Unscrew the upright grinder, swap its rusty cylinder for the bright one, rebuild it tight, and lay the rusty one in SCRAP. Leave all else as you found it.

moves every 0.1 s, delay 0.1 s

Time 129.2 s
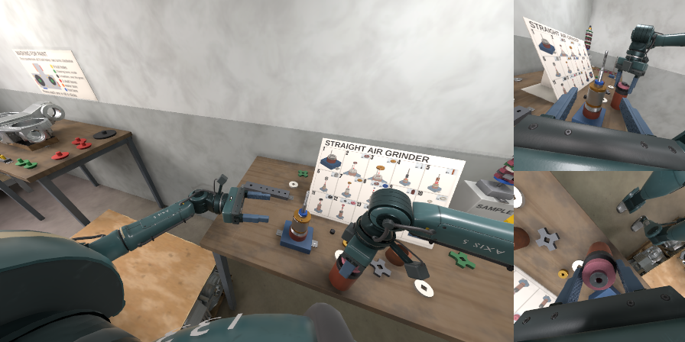C537 R561615301500600500425500434059e620550256 L509600336599501488488499401077e403592289

hold
hold
hold
R500493500
R499484500
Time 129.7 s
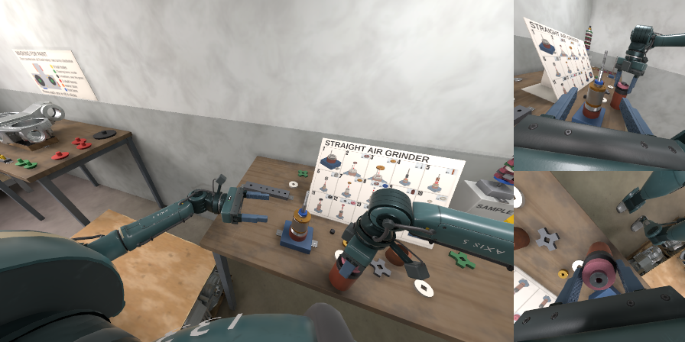C537 R561615301500600500425500434059e619550256 L509600336599501488488499401077e402592289

R497474503
R493465505 L500500500
R487459509
R482454512
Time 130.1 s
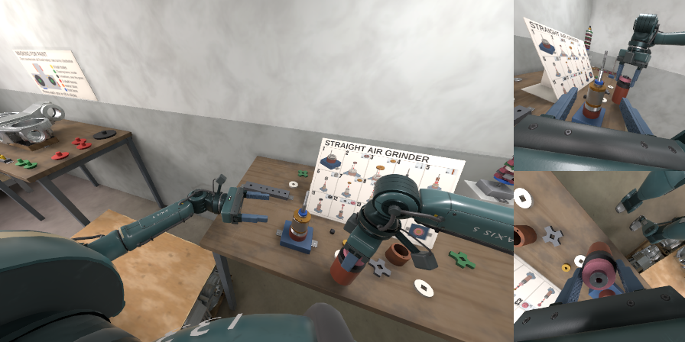C537 R559605302500600500425500434059e619546257 L509600336599501488488499401077e402592289

R479452514
R478450515
R478450514
R479451514
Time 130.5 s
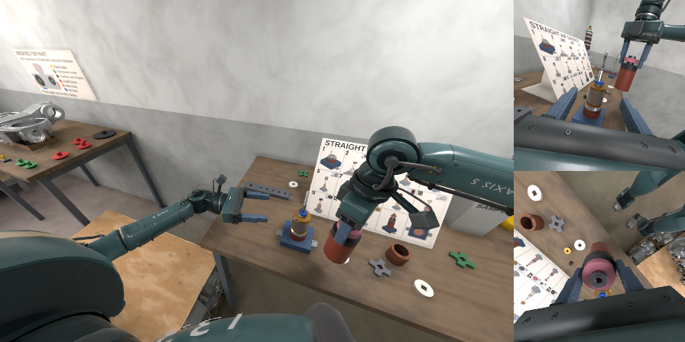C537 R551585308500600500425499434059e612537266 L509600336599501488488499401077e402592289

R479452515e476471517
R480454516
R482460520
R485470524
